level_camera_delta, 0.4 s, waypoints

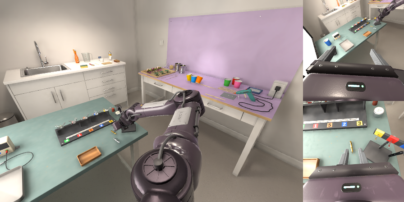R -224 562 682, -49 72 49, 71 1 71, 30. L -422 252 -81, -18 39 90, 95 32 5, 110. Camera 631, 0 47 88, 100 0 0

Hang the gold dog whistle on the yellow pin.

R485518503502487501500 L501500500500500500500
